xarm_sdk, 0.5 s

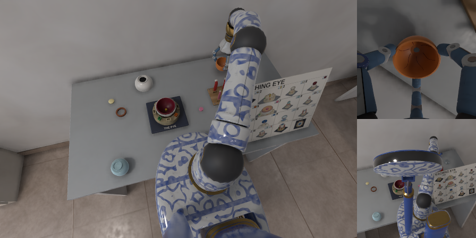R 611 -294 66, -1 -1 -100, -28 96 0, 74, tips 0 -45 146, 39 23 147, -39 22 146. Base. Head -15 64. Camera 0 135 762, 42 -11 -90, -26 -97 0
arm.set_servo_cartesian([611.2, -293.7, 66.1, -179.9, -0.6, -163.5])
arm.set_gripper_position(442)
arm.move_thumb(0.0, -44.8, 146.2)
arm.move_index(39.0, 22.7, 146.6)
arm.move_middle(-39.0, 22.5, 146.4)
base.move(0.0, 0.0, 0.0)
head.move(-15.0, 63.9)

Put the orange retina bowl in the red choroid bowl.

arm.set_servo_cartesian([571.9, -223.0, 125.5, -179.9, -0.6, -163.5])
arm.set_gripper_position(353)
arm.move_thumb(0.0, -28.5, 142.7)
arm.move_index(17.6, 10.3, 140.9)
arm.move_middle(-18.0, 10.0, 140.8)
head.move(-14.9, 63.9)
